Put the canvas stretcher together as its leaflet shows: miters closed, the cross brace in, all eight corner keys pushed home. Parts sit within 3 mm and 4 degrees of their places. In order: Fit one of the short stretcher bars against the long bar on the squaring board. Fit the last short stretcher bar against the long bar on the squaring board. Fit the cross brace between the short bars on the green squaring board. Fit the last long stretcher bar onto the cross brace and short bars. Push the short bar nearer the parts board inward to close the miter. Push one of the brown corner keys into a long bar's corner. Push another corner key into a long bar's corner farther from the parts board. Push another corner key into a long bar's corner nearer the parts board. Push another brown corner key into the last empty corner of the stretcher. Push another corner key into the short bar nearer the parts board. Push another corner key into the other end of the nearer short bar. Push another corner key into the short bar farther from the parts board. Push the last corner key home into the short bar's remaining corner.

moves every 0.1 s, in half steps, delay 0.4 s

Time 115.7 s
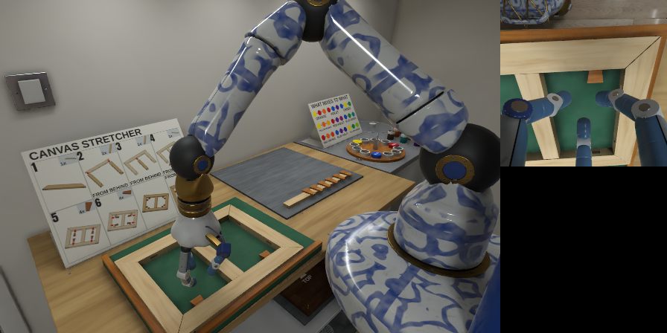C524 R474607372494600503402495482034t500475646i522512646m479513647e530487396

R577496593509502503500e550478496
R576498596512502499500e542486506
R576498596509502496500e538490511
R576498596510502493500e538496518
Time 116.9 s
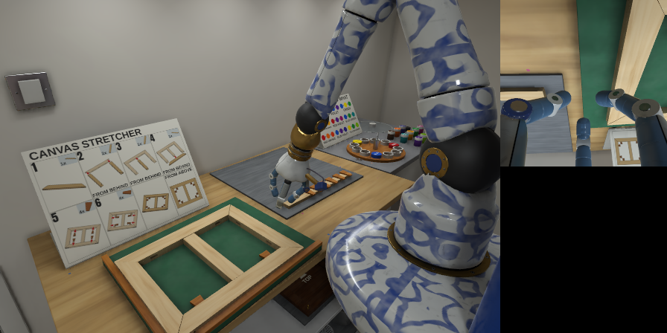C524 R524603434480596522403484480035t500474646i522512646m478512647e567470399

R562520579500500500500
R546516558
R529510536500500500500
R511504517
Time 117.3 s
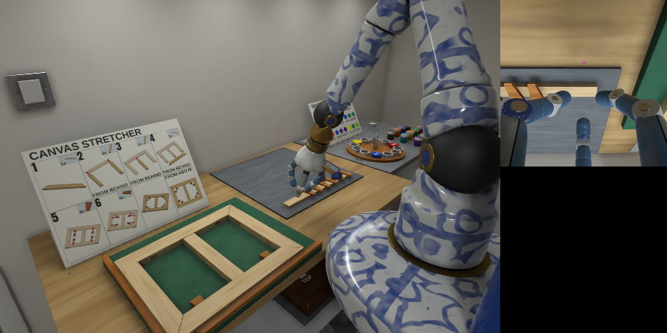C524 R540607453482596522403486481035t500474646i522512646m478512647e584477412

R503500505
hold
hold
R495518482
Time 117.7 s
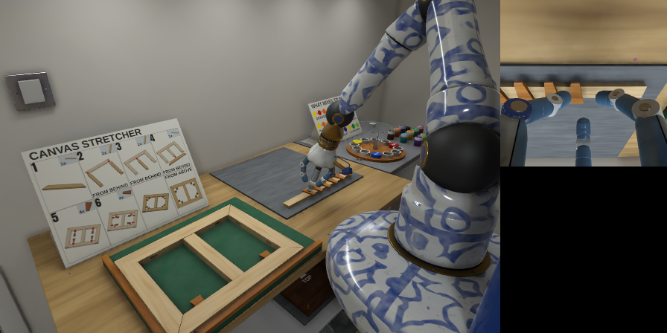C524 R551611466482596521403486481035t500474646i522512646m478512647e598485419

R491536465
R492536474
R496526491
R500516500
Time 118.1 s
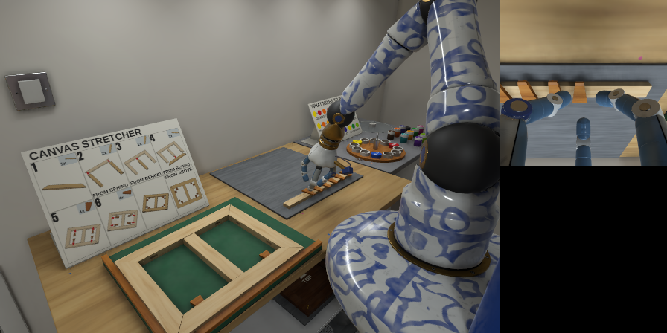C524 R551611466482596521403486481035t500474646i522512646m478512647e598485419

R497508502
R494502506
R492500510
R492498510
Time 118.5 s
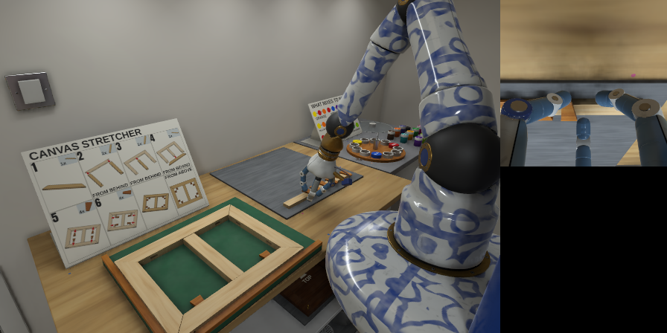C524 R550618462482596521403486480035t500474646i522512646m478512647e586485421

R493498507
hold
R498498501
R502488499
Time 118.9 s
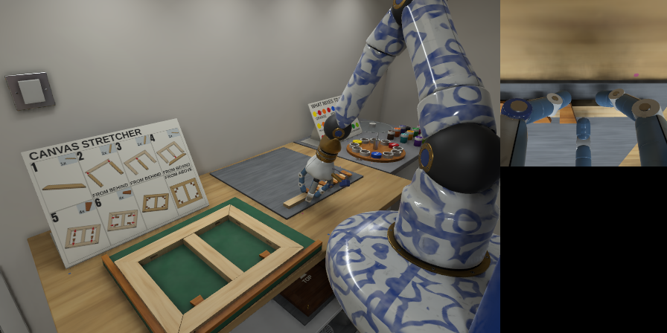C524 R549619463482596521403486481035t500474646i522512646m478512647e585486422

R504480502499500498500
R499482520488500489500
R492490539478500481500
R491500547473500477500
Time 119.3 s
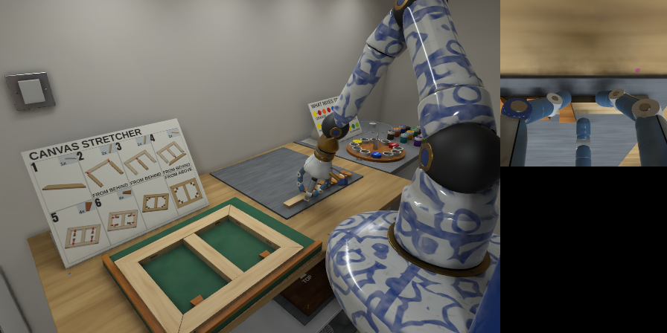C524 R548619464482596521403486481035t500474646i522512646m478512647e586487422

R489510541474500479500
R489514524484500487500
R496514508495500496500
R495506496
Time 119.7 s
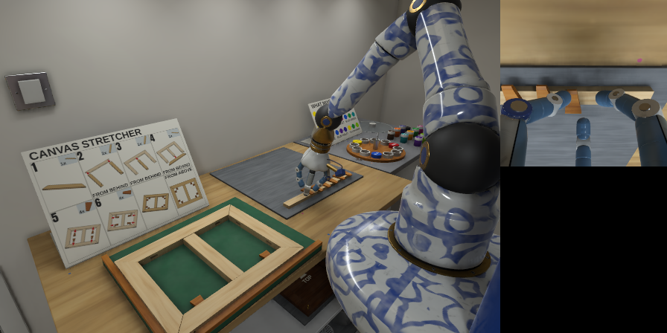C524 R548616468490599513402492482035t500474646i522512646m478512647e595492425

R492502491
R489500491
R492500491
hold
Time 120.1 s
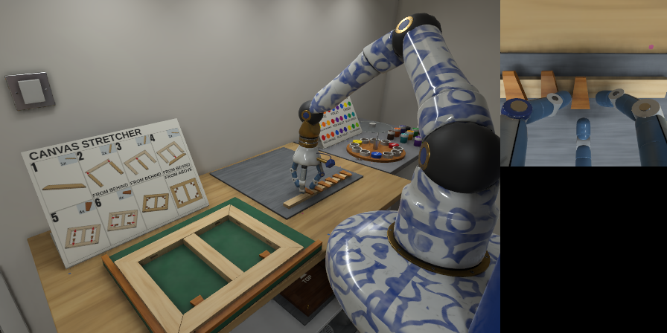C524 R546618473500600499402500482035t500474646i522512646m478512647e593502432

R499498498
R501492504
R502488511
R498490518
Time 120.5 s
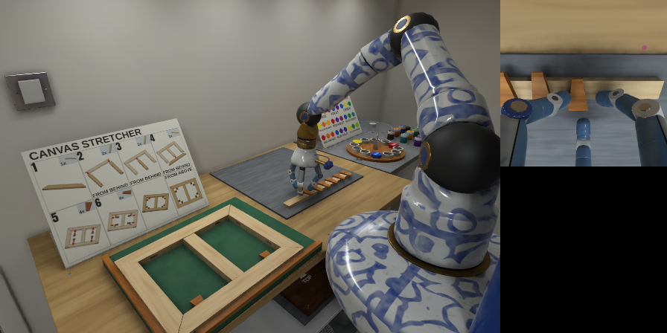C524 R544618471500600500402500482035t500474646i522512646m478512647e591501432

R492496520
R494498513500502500500
R498500504
hold
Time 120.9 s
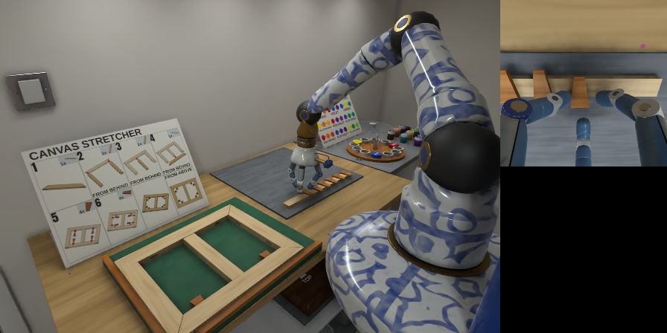C524 R544617472500600500402500482035t500474646i522512646m478512647e591501432

hold
R498504501500498500500
R497510502
R497514502500498500500
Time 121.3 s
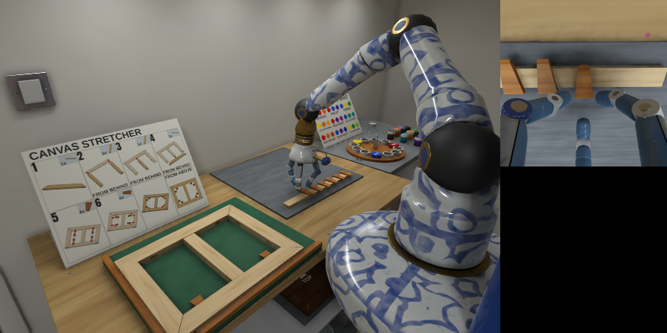C524 R543617475500600500401500483035t500474646i522512646m478512647e591502433

R500514500e502512506
R500510500e503510505
R500504500
hold
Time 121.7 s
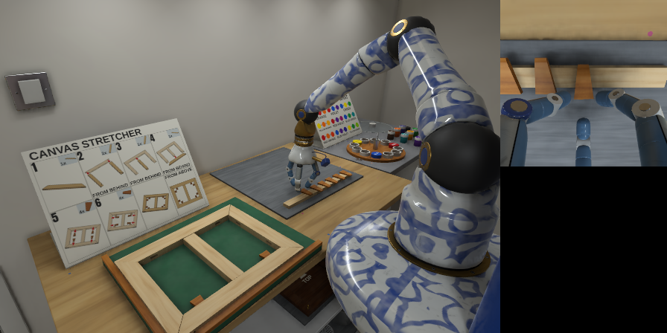C524 R543618475500600500402500482035t500474646i522512646m478512647e590503433

hold
Rt500505501i496498501m505497500
Rt500510501i491495501m509495500
Rt500502499i497498499m504498499
Rt500502498i495497497m505498498
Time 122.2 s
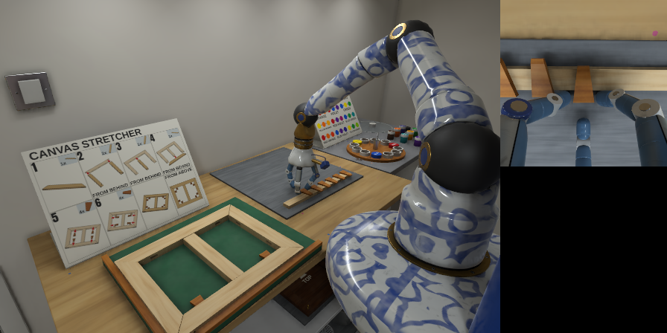C524 R543620475500600500402500482035t500474646i522512646m478512647e590505434

Rt500504498i494495497m505497498
Rt500507499
Ri496495499
hold
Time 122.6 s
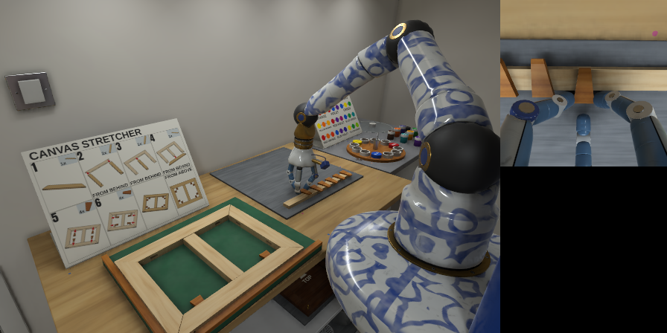C524 R543620475500600500402500482025t500478647i518511647m484509646e590505434

Ri496493498
hold
hold
R500486500
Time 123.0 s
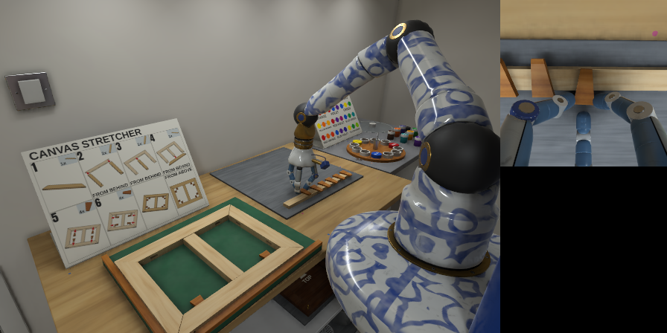C524 R543620475500600500402500482020t500480647i517512647m489506645e590505434

R497470499500502500500
R488456489505514504500
R477450477512530507500
R463452460517552515500
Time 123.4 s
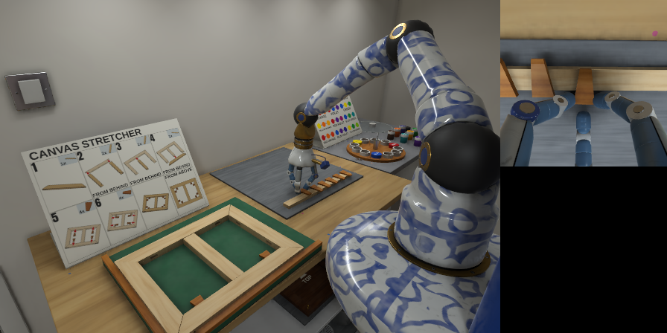C524 R543620475500600500402500482019t500480647i517511647m489506645e590505434

R453458445521568524500
R450466440516580528500e437420427
R447474439506586530500
R447482442497588531500
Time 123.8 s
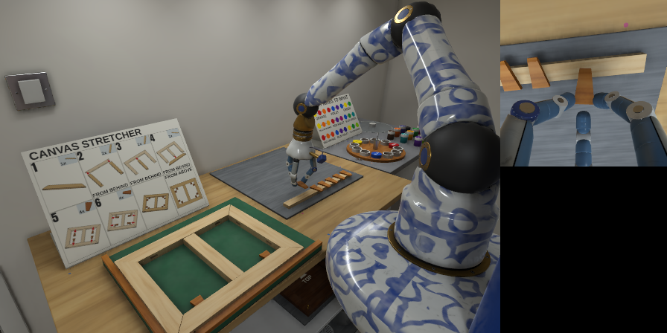C524 R539610472496600507400497498019t500480647i517511647m489506645e589496429

R448488443491588533500
R449492445485586532500
R451496448479588531500
R450498450476588528500
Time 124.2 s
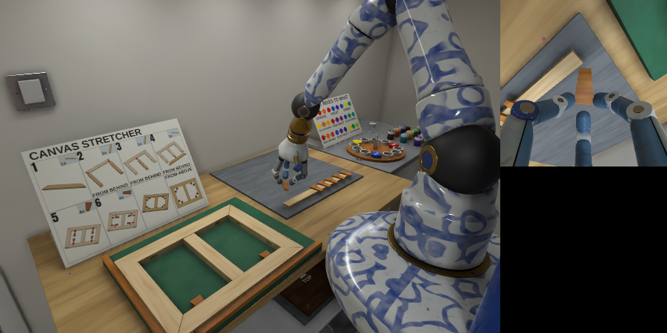C524 R527603460486596524420475554019t500480647i517511647m489506645e576479414

R450500450474588527500
R448502448473588525500
R448504448474586522500
R448508448472586516500
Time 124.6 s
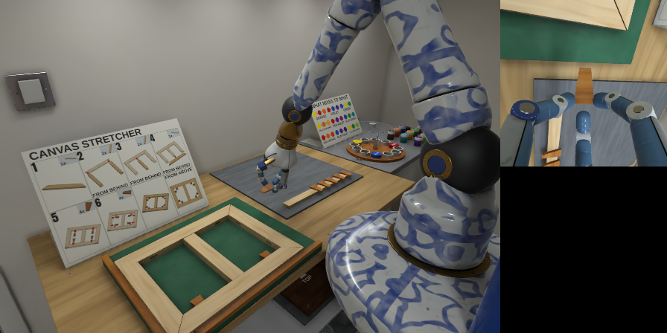C524 R516602449481595525478471593019t500480647i517511647m489506645e561474402

R447512449471582510500e453510481
R444516448469578501500e450518486
R443520447469576494500e441528487
R447528449469570487500
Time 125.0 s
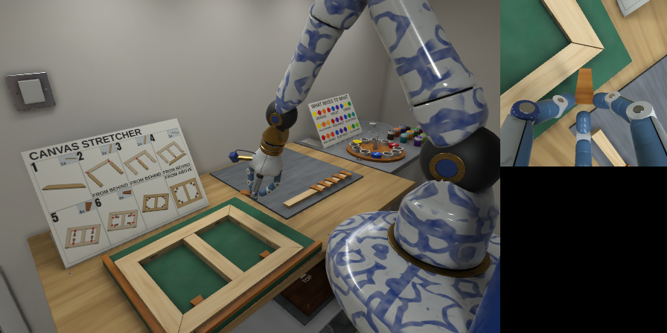C524 R504602437480596521546490588019t500480647i517511647m489506645e552473395

R453532455474560483500
R468532471482540488500
R483526485491520494500
R495516496
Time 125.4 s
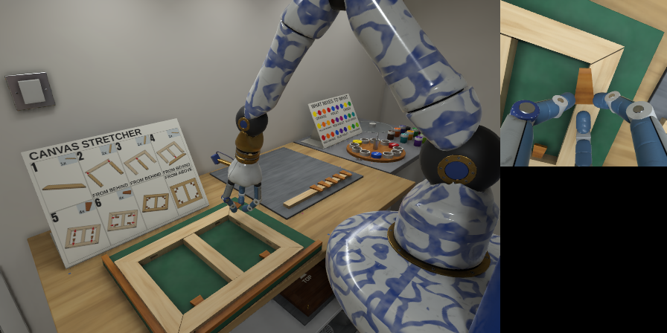C524 R493606425491599509588504548019t500480647i517511647m489506645e540477391

hold
hold
R502498499500500500500
hold
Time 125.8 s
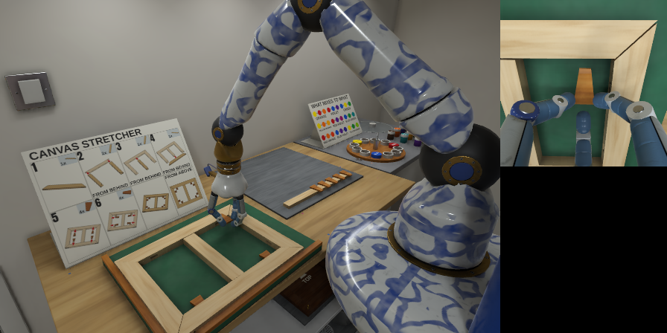C524 R487613420500600500597500523019t500480647i517511647m489506645e529485391

R500502500
R498510501502496499500
R497520499501494497500
R498524501501496497500
R498522504
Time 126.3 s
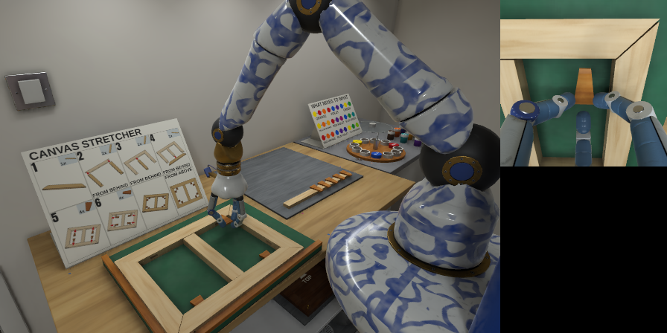C524 R487613420500600500597500523019t500480647i517511647m489506645e529485391

R496512505
R496506505
R496502505
hold
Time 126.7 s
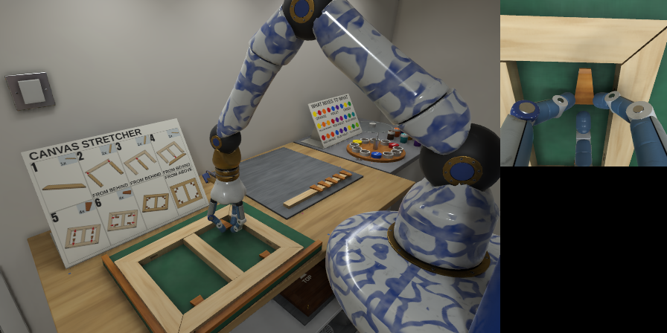C524 R487617420502600500597498526019t500480647i517511647m489506645e526488392

R497502502
R497504502
R496502505
R496498505
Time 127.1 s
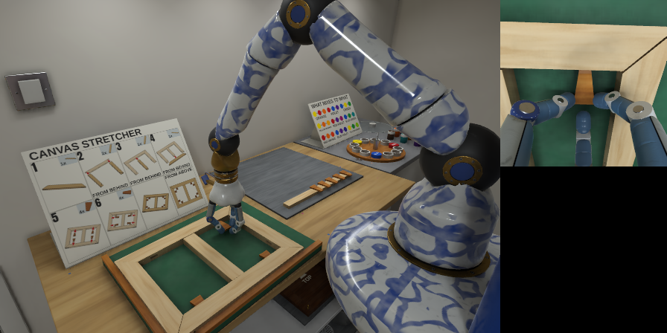C524 R486619421502600500597498526019t500480647i517511647m489506645e525490393

hold
hold
hold
R496498508
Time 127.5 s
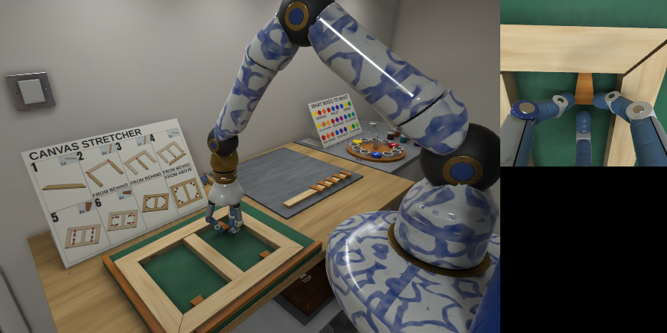C524 R485619422502600500597498526019t500480647i517511647m489506645e525491393

R490498514
R487500513
R489500512
R494498509
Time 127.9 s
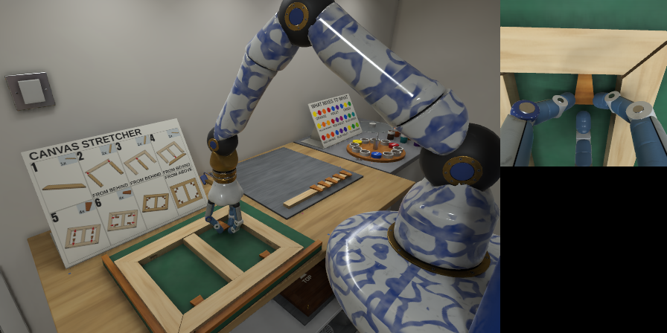C524 R485619422502600500597498526019t500480647i517511647m489506645e525491393

R496498505
hold
hold
hold
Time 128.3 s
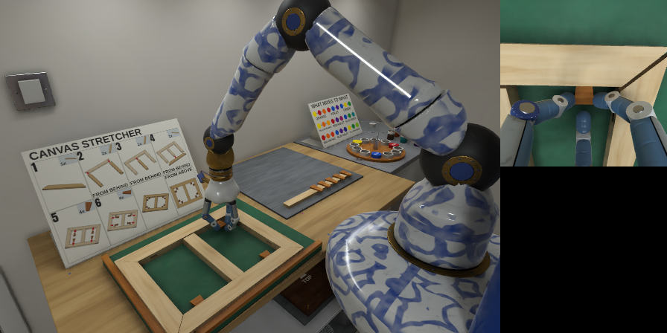C524 R482619425502600500597498526019t500480647i517511647m489506645e524493394

Rt500502499i498497499
Rt500501500i499500500
Rt500499500i501500500m499501500
Rt500498500i502501500m498501500
Rt500498499m497502500
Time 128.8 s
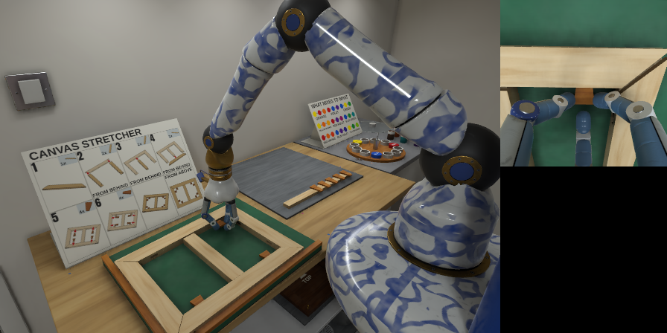C524 R482619425502600500597498526019t500480647i517511647m489506645e524493394

Rt500497499i502501499m497502500
Rt500497500i503501500m495503501
Rt500498500i502500499m494503501
Rm495503501
